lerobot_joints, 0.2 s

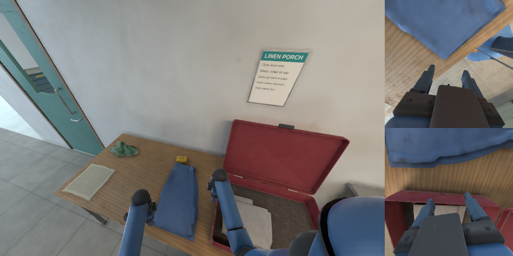R joints 3 2 102 3 -99 -79, 463 -221 165, 9 5 -99, 97 -22 7, 74. L joints -10 -2 104 0 -103 -71, 418 154 157, 0 -1 -100, -99 -15 0, 68. Torso joints 806. Base. Head -12 38. Camera 115 -18 985, 77 -16 -61, -21 -98 0
{"right_j1.pos": 2.7, "right_j2.pos": 1.6, "right_j3.pos": 101.9, "right_j4.pos": 3.3, "right_j5.pos": -98.8, "right_j6.pos": -79.4, "right_grip.pos": 79, "left_j1.pos": -10.1, "left_j2.pos": -1.8, "left_j3.pos": 104.5, "left_j4.pos": 0.4, "left_j5.pos": -102.7, "left_j6.pos": -71.3, "left_grip.pos": 72, "t1.pos": 805.5, "forward.pos": 0.0, "left.pos": 0.0, "turn_left.pos": 0.0, "pan.pos": -11.9, "tilt.pos": 37.9}

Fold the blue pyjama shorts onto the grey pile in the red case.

{"right_j1.pos": 1.9, "right_j2.pos": 0.0, "right_j3.pos": 103.1, "right_j4.pos": 1.9, "right_j5.pos": -100.7, "right_j6.pos": -84.8, "right_grip.pos": 75, "left_j1.pos": -6.6, "left_j2.pos": -1.9, "left_j3.pos": 103.7, "left_j4.pos": 0.0, "left_j5.pos": -101.9, "left_j6.pos": -78.9, "left_grip.pos": 74, "t1.pos": 805.5, "forward.pos": 0.0, "left.pos": 0.0, "turn_left.pos": 0.0, "pan.pos": -11.8, "tilt.pos": 37.9}
